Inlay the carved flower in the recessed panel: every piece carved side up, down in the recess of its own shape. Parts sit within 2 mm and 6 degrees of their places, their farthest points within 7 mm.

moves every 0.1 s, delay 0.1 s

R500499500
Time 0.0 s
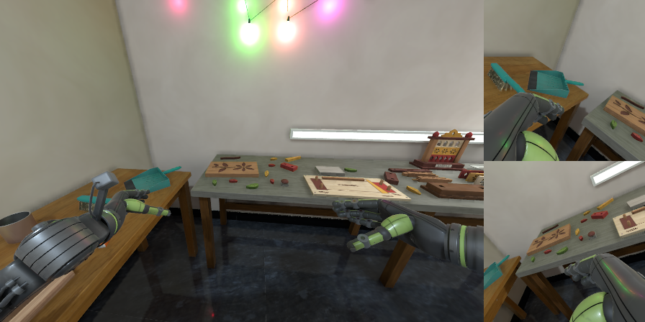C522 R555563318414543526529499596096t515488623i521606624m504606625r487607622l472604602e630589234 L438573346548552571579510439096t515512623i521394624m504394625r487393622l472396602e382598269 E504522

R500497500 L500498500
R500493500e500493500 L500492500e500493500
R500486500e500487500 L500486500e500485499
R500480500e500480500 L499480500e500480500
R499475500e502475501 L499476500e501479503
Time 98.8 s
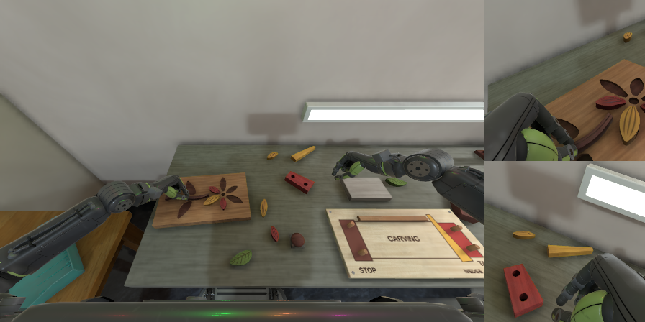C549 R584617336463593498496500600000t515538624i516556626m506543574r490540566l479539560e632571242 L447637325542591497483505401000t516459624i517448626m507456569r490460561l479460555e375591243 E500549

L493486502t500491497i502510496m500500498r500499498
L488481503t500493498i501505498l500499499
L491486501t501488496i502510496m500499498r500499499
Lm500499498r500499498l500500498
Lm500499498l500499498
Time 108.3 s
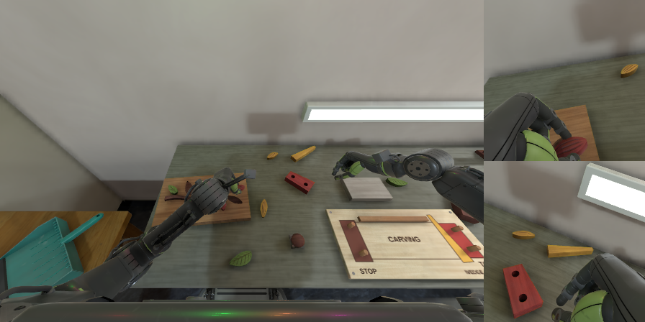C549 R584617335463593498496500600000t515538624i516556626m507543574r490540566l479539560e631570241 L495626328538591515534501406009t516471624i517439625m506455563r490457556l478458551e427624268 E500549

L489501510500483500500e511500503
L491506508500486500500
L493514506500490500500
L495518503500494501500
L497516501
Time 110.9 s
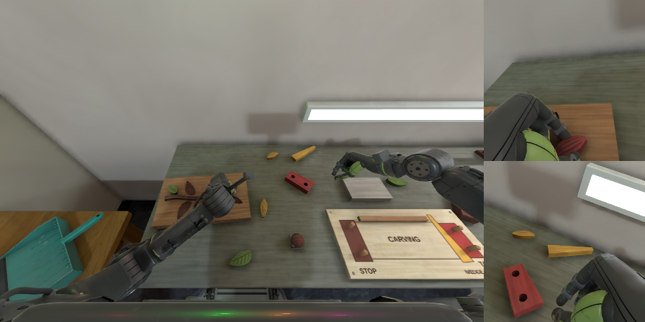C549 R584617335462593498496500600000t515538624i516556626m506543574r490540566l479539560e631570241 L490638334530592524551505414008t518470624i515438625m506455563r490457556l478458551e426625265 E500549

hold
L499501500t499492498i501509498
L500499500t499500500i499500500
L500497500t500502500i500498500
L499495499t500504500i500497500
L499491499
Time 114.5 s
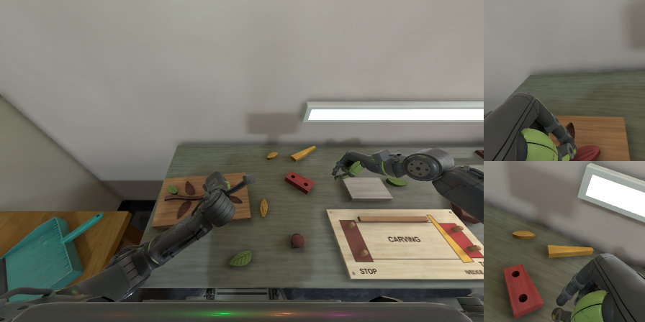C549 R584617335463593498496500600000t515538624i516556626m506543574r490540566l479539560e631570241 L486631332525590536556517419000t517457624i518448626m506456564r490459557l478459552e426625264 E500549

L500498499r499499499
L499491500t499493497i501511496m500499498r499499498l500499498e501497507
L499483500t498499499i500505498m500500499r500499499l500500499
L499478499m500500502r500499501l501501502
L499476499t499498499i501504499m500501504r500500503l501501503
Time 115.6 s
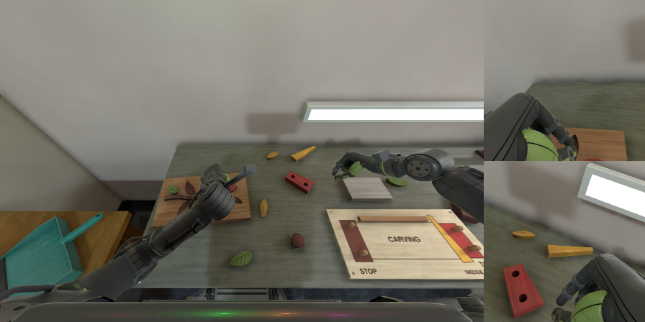C549 R584617335463593498496500600000t515538624i516556626m507543574r490540566l479539560e631570241 L487621332525590536556517419000t516460624i518448626m506456568r490459560l478460555e429624269 E500549

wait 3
B497499500
B489495500
B477489500
B465484500
B455480500
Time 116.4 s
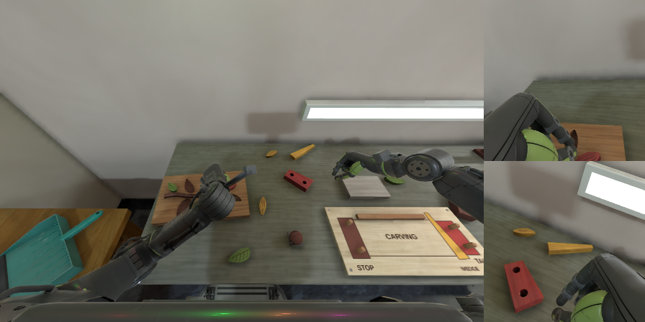C549 R585617334463593498496501600000t515538624i516556626m506543574r490540566l479539560e633570239 L487621331525590535556516419000t516460624i518448626m506456568r490459560l478460555e430624267 E500549

B448477501
B445475501
B445475500
B447476500
B452478500
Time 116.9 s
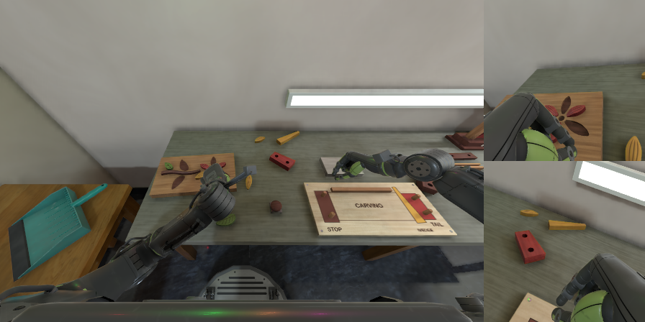C549 R584617335463593498496500600000t515538624i516556626m506543574r490540566l479539560e631570241 L487621332525590536556517419000t516460624i518448626m506456568r490459560l478460555e429624269 E500549

B460482501
Li500503499 B469486500
B481491500
B492496500
hold
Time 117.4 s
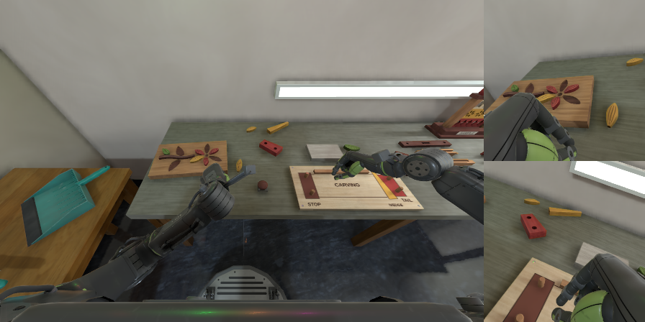C549 R584617336462593499496500600000t515538624i516556626m506543574r490540566l479539560e631571243 L486620333524590536556517419000t516460624i517449626m506456568r490459560l478460555e428624271 E500549

Lt499497499
hold
hold
hold
hold
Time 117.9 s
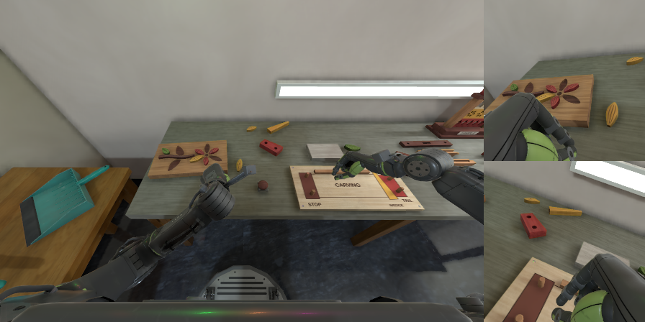C549 R584617335463593498496500600000t515538624i516556626m506543574r490540566l479539560e632570241 L487621332525590536556517419000t516461624i517449625m506456568r490459560l478460555e429624269 E500549

L499500500t499498498
hold
hold
L500500503500497500500i500501499
L502500507499494499500t499503500i499494501m500500502r500500502l501500501
L504501512499490499500t499513501i498482502m500500505r500501503l501501503
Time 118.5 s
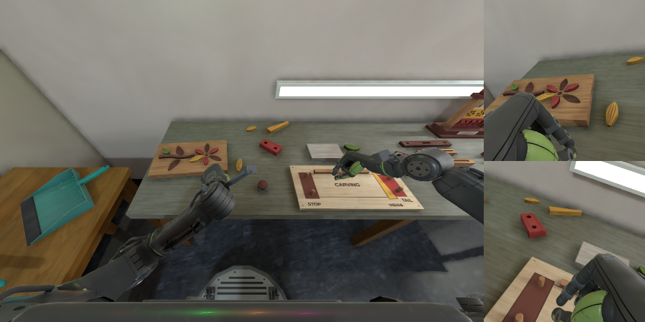C549 R584617335463593498496500600000t515538624i516556626m506543574r490540566l479539560e631570241 L487621332524590536558517420000t516462623i517450625m506456568r490459560l478460555e430624269 E500549

L504502516498487498500t499519501i498477501m500500506r500502504l501502503
L505503520498485498500i499479501l500501503
L506503521498484498500i499485499r500500502
L506503521499483498500i499494499e528492515
L506503521499483498500t501500500r500499501l500499501e523488519
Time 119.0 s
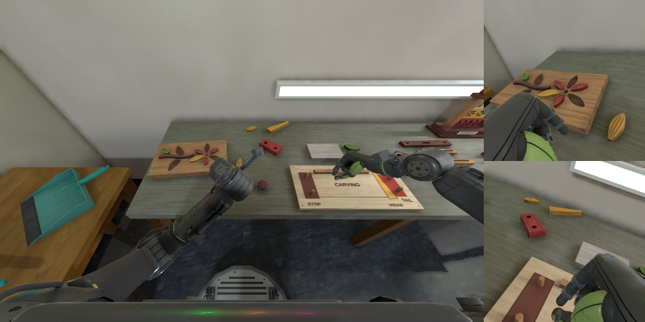C549 R584617335463593498496500600000t515538624i516556626m506543574r490540566l479539560e631570241 L490623342517591538576512436025t514481624i515426627m506456574r490460565l479462559e444623274 E500549

L506503521499483497500i500501499e521485520
L506502522499483497500i500501499r500500501
L506502522499483497500
L506504521499484497500i500501500
L506509519499485497500t500499500e522484512
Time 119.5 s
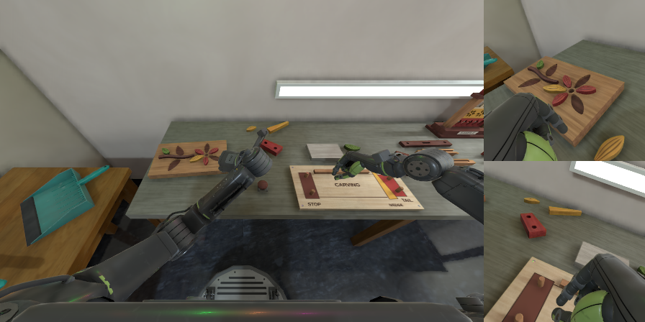C549 R584617335463593498496500600000t515538624i516556626m507543574r490540566l479539560e631570241 L493625354509591540593507464025t515481624i515426626m506456574r490460566l478461560e457615283 E500549

L505514516500487498500e515484513
L502517510500491499500i500501500e505489510
L500517504500496499500e499495506
L499510500e497499502
hold
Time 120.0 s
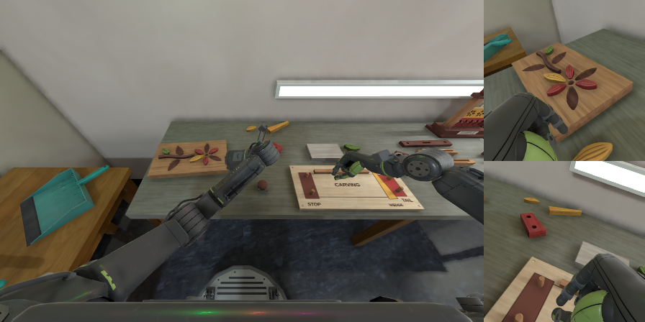C549 R584617335463593498496500600000t515538624i516556626m506543574r490540566l479539560e631570241 L495633362503591540599504484024t515480624i515426626m506456574r490460566l478461560e463609289 E500549

L499499499
hold
L499500501
L501503507e502494506
L503507513e503488511
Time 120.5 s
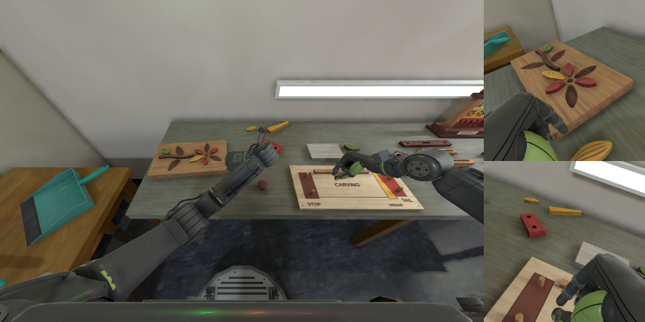C549 R584617335463593498496500600000t515538624i516556626m507543574r490540566l479539560e631570241 L495634362503591541599504484024t515480624i515426626m506456574r490460566l478461560e463609289 E500549

L504512515e504486512
L503517514e504487510
L501517508e502492507
L499513502e499496504
L498507499e499499502
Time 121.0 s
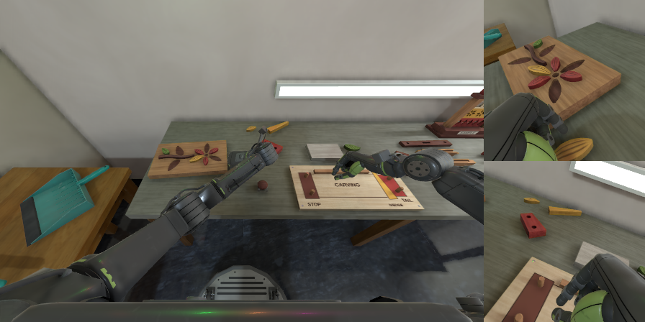C549 R584617335463593498496500600000t515538624i516556626m507543574r490540566l479539560e631570241 L497642369503591540599504483024t515480624i515426626m506456574r490460566l478461560e464603294 E500549

L499501499
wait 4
L499498499
hold
L499498499
hold
hold
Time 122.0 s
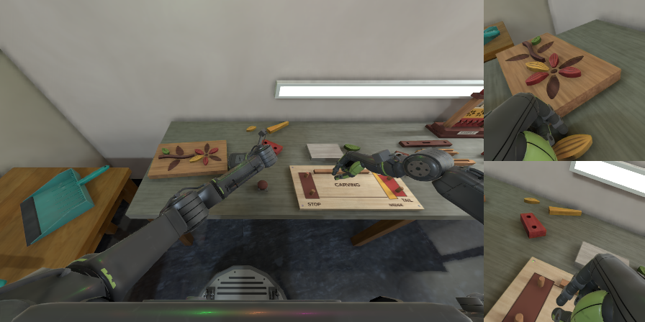C549 R584617335463593498496500600000t515538624i516556626m506543574r490540566l479539560e631570241 L497644369503591541599504483024t515480624i515426626m506456574r490460566l478461560e463603294 E500549

Lt500496501i500507500
hold
Lt500496500i500507499
Lt499495500i500507500
Lt499495500i500506500
Lt500495500i501505500
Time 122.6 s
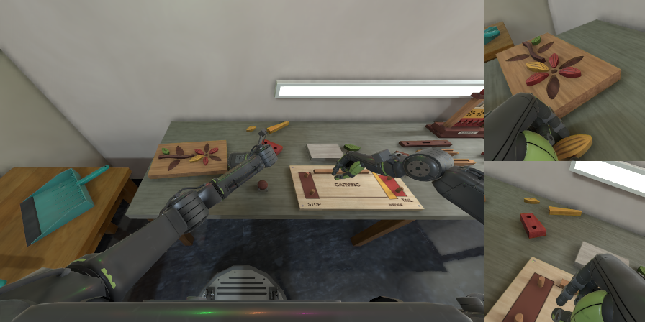C549 R584617335463593498496500600000t515538624i516556626m506543574r490540566l479539560e631570241 L497644369503591541599504483015t515475625i515435626m506456574r490460566l478461560e463603294 E500549

Lt501496499i501505499
Lt501490497i502511496m500500498r500500498l501500498
Lt501484495i502517494m500500497r500500497
Lt502482495i503517494m500500497r500500497l501500497
Lt502481494i503517494m500500497r500500497
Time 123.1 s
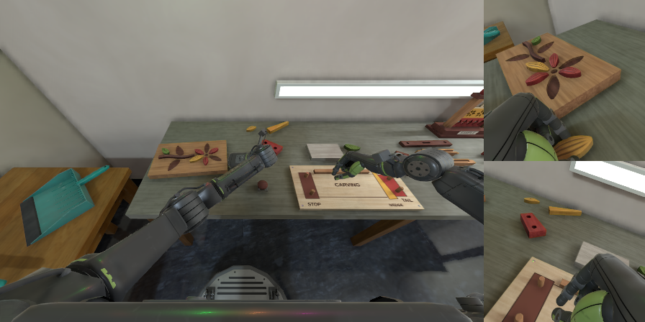C549 R584617335463593498496500600000t515538624i516556626m506543574r490540566l479539560e631570241 L497644369503591541599504483011t515473624i515438625m506456572r490460564l479461558e463603294 E500549

Lm500500497r500500497l500500498
Lt502482495m500500497r500500497l500500498
Lm500500497r500500497l500500498
hold
L499497499m500500497r500499497l500499498
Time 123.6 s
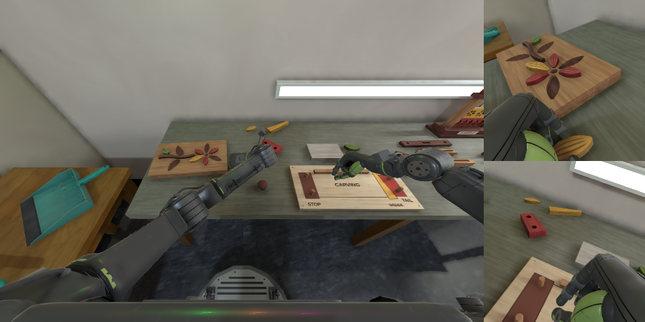C549 R584617335463593498496500600000t515538624i516556626m507543574r490540566l479539560e631570241 L497644369503591541599504483011t515473624i516438625m507456568r490460560l479461555e463603294 E500549

L499488499e498495505
L499478499m500500497l500499498e493489511
L498467500500503500500m500499498r499499499e484483516
L495461501500507500500e476480519
L491469501499513499500m500499499r500499499l500499499e467482517
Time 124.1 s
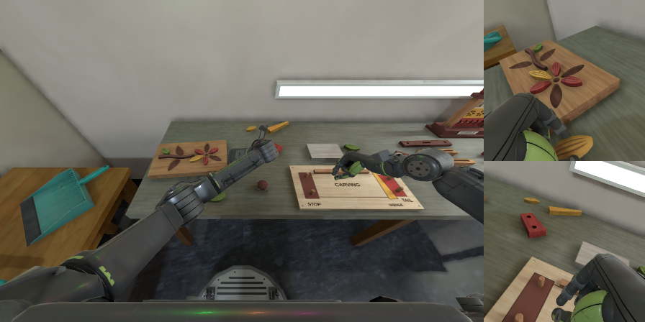C549 R584617335462593498496500600000t515538624i516556626m506543574r490540566l479539560e631570241 L497635369504591541598504482011t515473624i516438625m507456564r490459557l478459552e459598299 E500549

L488482501499517499500e463489511
L488491501500518500500e465496504
L489496502500519500500t503482495r499498499
L488498502500519500500
L488499502500518500500
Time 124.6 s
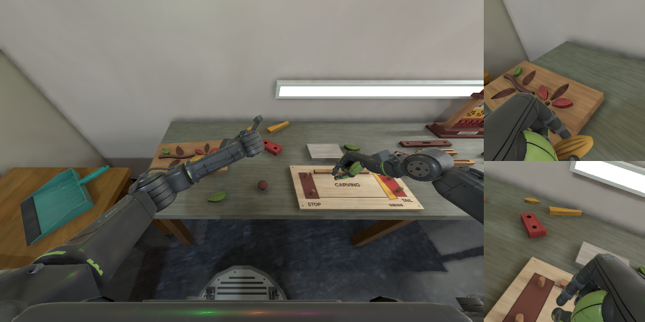C549 R584617335463593498496500600000t515538624i516556626m507543574r490540566l479539560e631570241 L492626370516592537588503453012t515473624i516438625m507455563r490458556l478458551e440594303 E500549

L488499503500518499500
L488498503500519499500
L488498503500519500500
L488498503500518500500
L489498502500518499500
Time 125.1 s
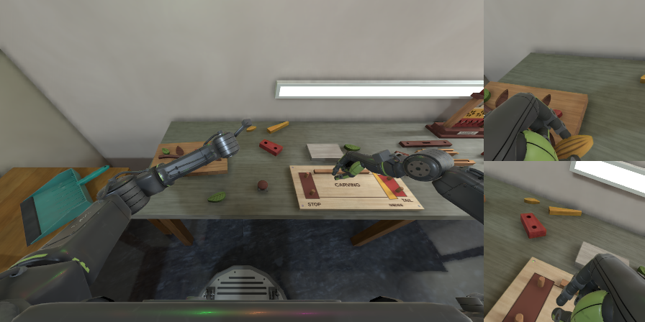C549 R584617335463593498496500600000t515538624i516556626m506543574r490540566l479539560e631570241 L486626372528592528566503425012t516473624i516438625m507455563r489457556l478458551e423593300 E500549

L489499502500519499500
L488499503500519500500
L488498503501518500500
L489498503501518499500
L489498503500518499500
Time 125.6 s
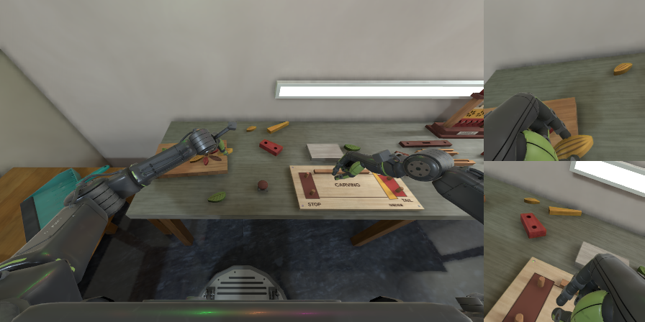C549 R584617335463593498496500600000t515538624i516556626m507543574r490540566l479539560e632570241 L481626373536592516536503407012t516473624i516438625m507455563r489457556l478458551e410591296 E500549

L488498503500518500500
L488499503500519500500
L489499503500519500500
L489499503500519500500
L489499503500518500500
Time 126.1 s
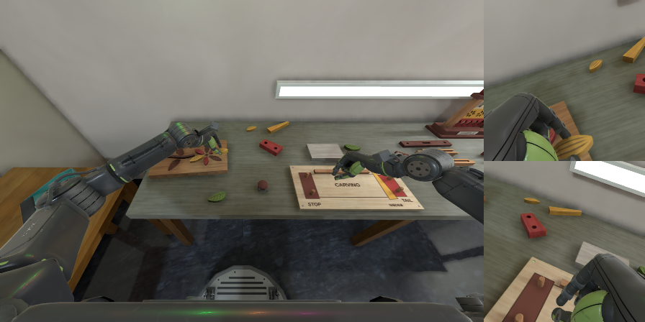C549 R584617335463593498496500600000t515538624i516556626m506543574r490540566l479539560e632570241 L476626375540592502501502400012t516473624i516438625m507455563r489457556l478458551e402586294 E500549

L490499502500518500500
L490500502500518500500
L491502503500517500500
L493511502500513500500
L496519500501508500500e506505502
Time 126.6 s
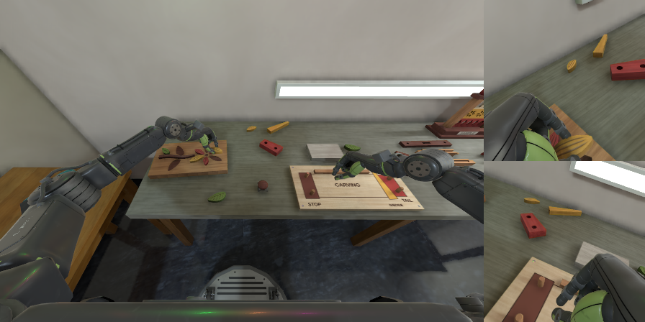C549 R584617335463593498496500600000t515538624i516556626m506543574r490540566l479539560e632570241 L470627377538592488467501405012t516473624i516438625m507455563r489457556l478458551e402583295 E500549

L497520499501504500500
L498514499
L499507499
L500502499
hold
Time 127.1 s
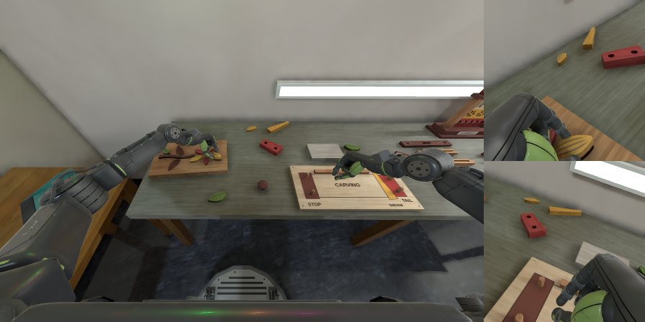C549 R584617335463593498496500600000t515538624i516556626m506543574r490540566l479539560e632570241 L469635377537592486460502408012t516473624i516438625m507455563r489457556l478458551e404586295 E500549

hold
L499501500500502500500
L499503500500504500500
L500503500
L500502499
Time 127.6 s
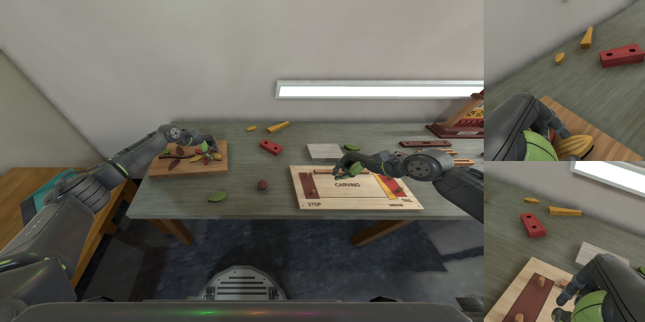C549 R584617335463593498496500600000t515538624i516556626m506543574r490540566l479539560e632570241 L469637377537592484457502410012t516473624i516438625m507455563r489457556l478458551e405586296 E500549

hold
L499499499
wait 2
L499500500
L499501500501500500500
L499503499
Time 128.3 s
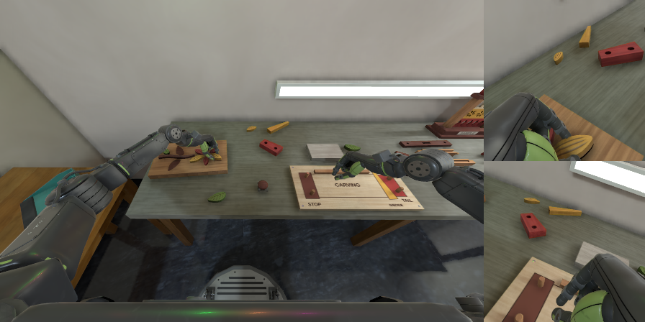C549 R584617335463593498496500600000t515538624i516556626m506543574r490540566l479539560e632570241 L469638377537592484457502410012t516473624i516438625m507455563r489457556l478458551e406587296 E500549

L499504499
L499504499
L499503499
L499503499
hold
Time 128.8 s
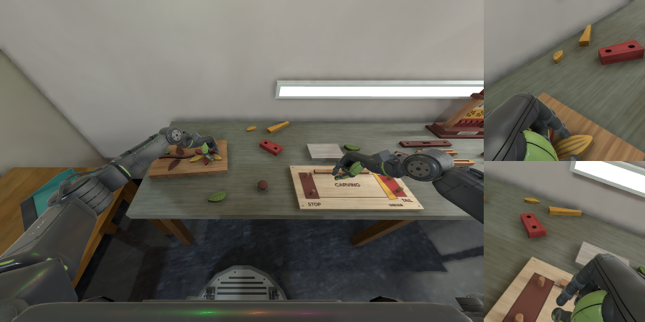C549 R584617335463593498496500600000t515538624i516556626m506543574r490540566l479539560e632570241 L469639377537592485457503410012t516473624i516438625m507455563r489457556l478458551e406588296 E500549

hold
L499501499t501491498i501509498
L499498499t499500500i500501500
L499496499t500502500i500498500
L499494499t500504500i500496500
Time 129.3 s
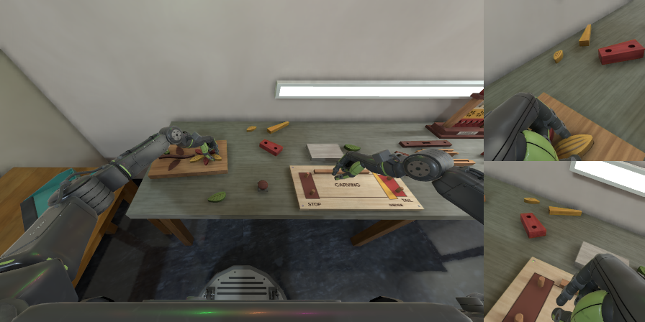C549 R584617335463593498496500600000t515538624i516556626m506543574r490540566l479539560e632570241 L469639377537592485457502410013t517473624i516437626m507455563r489457556l478458551e406588296 E500549

L499490499
L499487499i500497500m500500501
L499491499t499499500m500501505r500501502l500500503
L499496499i499498500m500501506r500502506l501502505
Lm500500506r500502504l500501503
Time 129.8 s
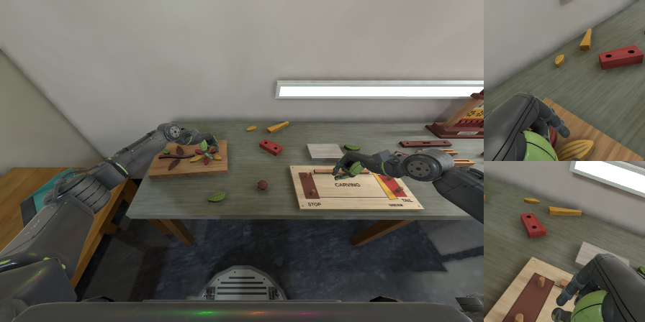C549 R584617335463593498496500600000t515538624i516556626m506543574r490540566l479539560e632570241 L469635377537592485457503410018t516477624i516433626m507455564r490457556l478458552e405586296 E500549

Lm500501505r500502506l501502505
Lt499495500i500507500m499501506r500501506l501501505
L499500499498500501500l501501504
L499500499496500501500t500495500i501507500
L500499500496500501500t500495500i501507500
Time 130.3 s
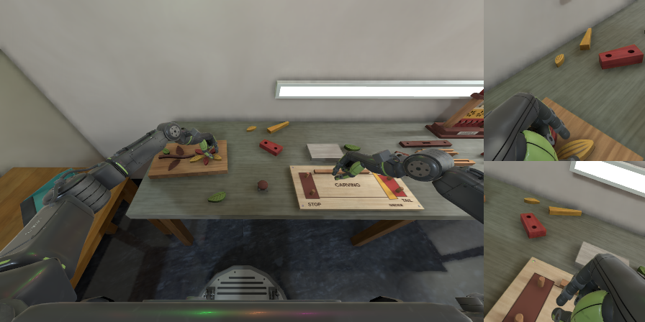C549 R584617335463593498496500600000t515538624i516556626m506543574r490540566l479539560e632570241 L469635377536592484457501410011t515472624i515436626m506457574r490460566l479461559e405586296 E500549

L500499500496500502500t500496500i500506500
L499499500496500502500t500495500
L499500499496500502500t500495500
L500500499496500502500t500497500i500501499
L500500499496500501500t500497500
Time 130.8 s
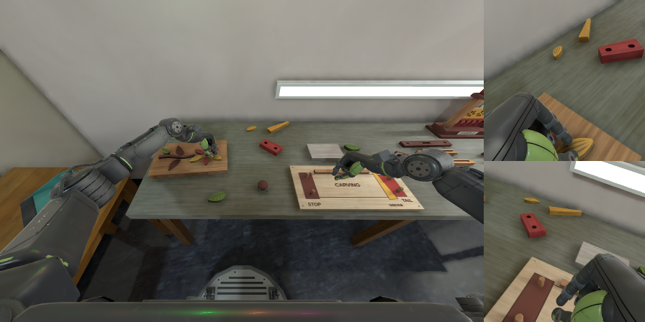C549 R584617335463593498496500600000t515538624i516556626m506543574r490540566l479539560e632570241 L469635377533591476457492410000t515465625i516444626m506457575r490460566l479461560e408584299 E500549

L499501500
L499503499
L499508498
L498513497
L498518496499500501500
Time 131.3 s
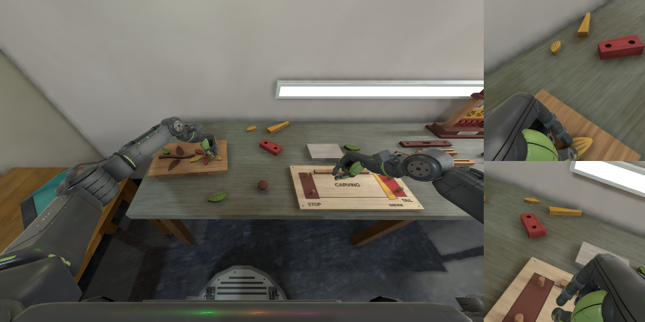C549 R584617335463593498496500600000t515538624i516556626m506543574r490540566l479539560e632570241 L469637377533591474457489410000t515462625i516446624m506457575r490460566l479461560e410584300 E500549

L498524494i499496502
L498526494i499495502
L498524494i499494502
L498511496i499493502
L497498498t498498499i498492502
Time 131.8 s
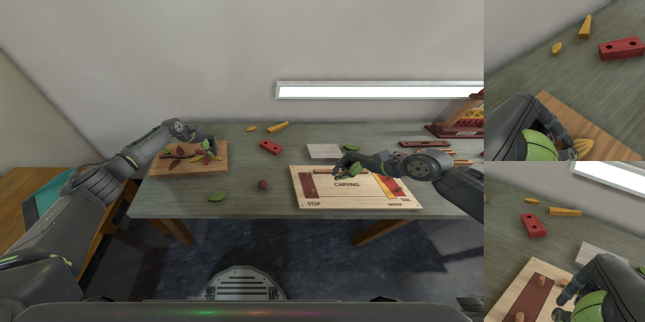C549 R584617336463593499496500600000t515538624i516556626m507543574r490540566l479539560e631571242 L469637379533591475458491410000t516463625i517448624m506457575r490460566l479461560e411585301 E500549

L492488501t499499500e494490501
L488481503i499494502
L491484501i500501500
Li501503499
hold
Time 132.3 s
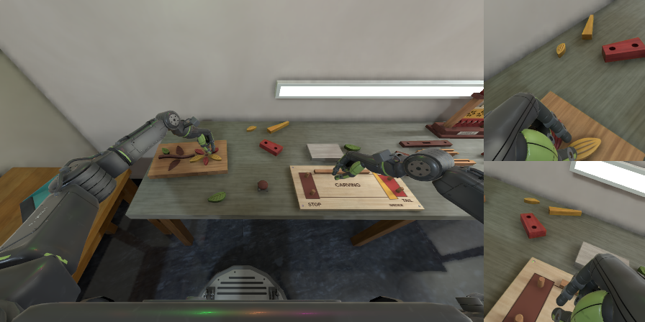C549 R584617335463593498496500600000t515538624i516556626m506543574r490540566l479539560e632570240 L465632378532591473458488410000t515462625i515440627m506456575r490460566l479461560e409581300 E500549

hold
Li500501500
hold
L499495498t501512500i499489500
L499487495501499500500t501522500i499479500
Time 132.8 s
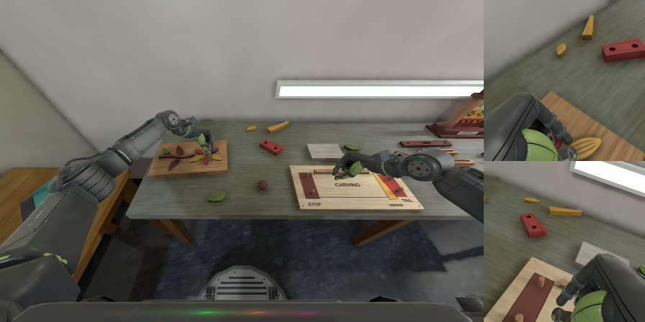C549 R584617335463593498496500600000t515538624i516556626m506543574r490540566l479539560e632570240 L465631378532591473457488410000t515462625i516444626m506457575r490460566l479461560e409580300 E500549

L500484488502495501500t500520500
L501488479502491501500
L502494470502487502500
L502498465503485502500
L503500463503485502500
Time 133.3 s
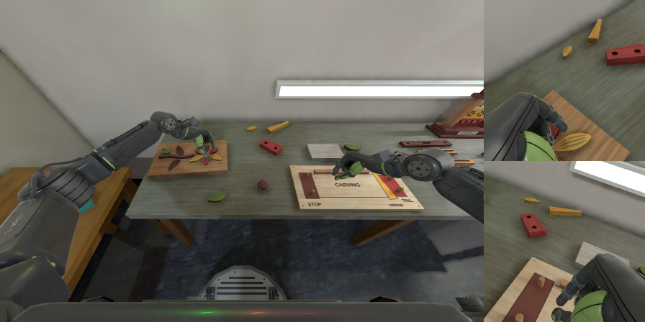C549 R584617335462593498496500600000t515538624i516556626m506543574r490540566l479539560e632570240 L466626370532592480470490405029t515484625i515423626m506456575r490460566l479461560e398579294 E500549

L504500462503484503500
L505500462503484503500
L505499463502484503500
L504499464502484503500e496505493
L503499464502484504500e500506496
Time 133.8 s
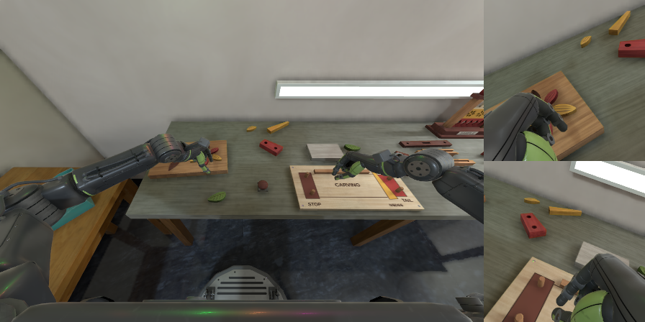C549 R584617335463593498496500600000t515538624i516556626m506543574r490540566l479539560e632570241 L468626351531595496500496400030t515484625i515423626m506456575r490460566l479461560e389581284 E500549

L504500464502484504500e505510499
L505500463502484504500e510512503
L504503465501484504500
L503508469501486504500
L503515476500490503500
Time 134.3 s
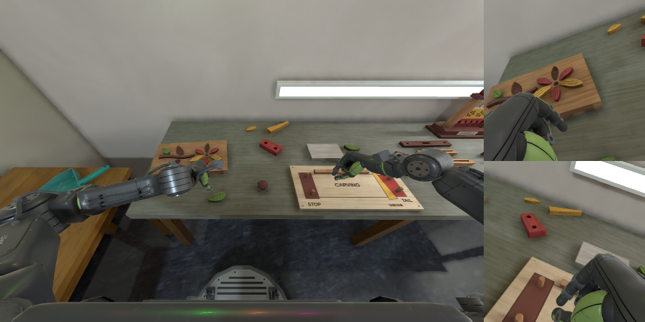C549 R584617335463593498496500600000t515538624i516556626m506543574r490540566l479539560e632571241 L470626332523597509531502405030t515484625i515423626m506456575r490460566l479461560e391587284 E500549

L501518487500494502500
L500515495
hold
hold
hold
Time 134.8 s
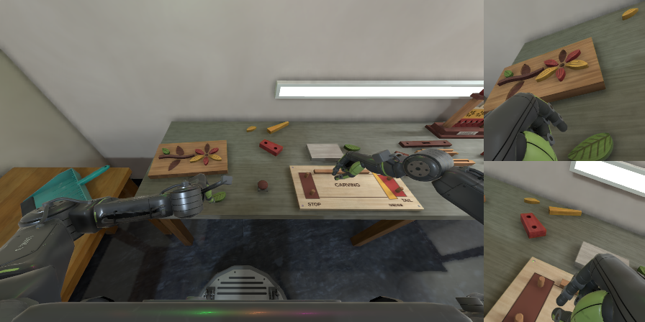C549 R584617335463593498496500600000t515538624i516556626m506543574r490540566l479539560e632571241 L471634325519597512540503409030t515484625i515423626m506457575r490460566l479461560e396593283 E500549

L505504502
L511510505
L512516505
L510520504e510508503
L505518502e505505501
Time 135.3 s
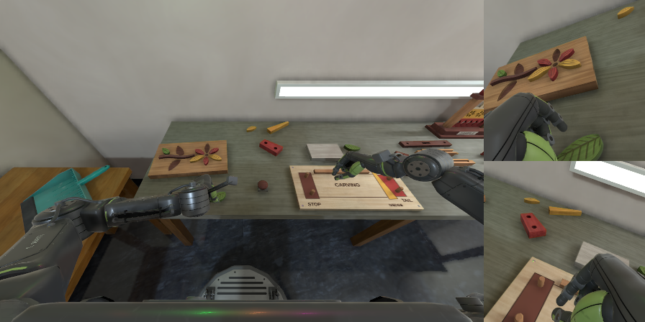C549 R584617335463593498496500600000t515538624i516556626m506543574r490540566l479539560e632570241 L475638327519597512540503408030t515484625i515423626m506457575r490460566l479461560e399596285 E500549

L500513500
L498507499
hold
hold
hold
